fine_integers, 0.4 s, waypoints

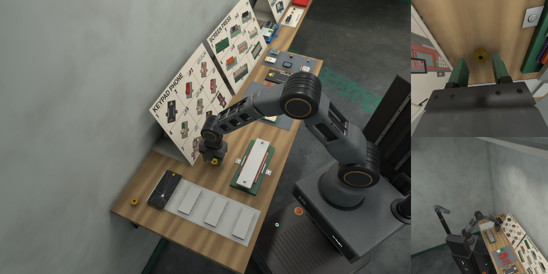R 362 -359 35, 0 0 -100, -57 82 0, 48. Base. Camera 701 209 1035, -29 -54 -79, -86 50 -2
36249,-35917,3512,9401,-29925,-2,4840,0,0,0

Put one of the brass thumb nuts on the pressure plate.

35874,-35888,2912,9400,-29923,0,4240,15,0,-1
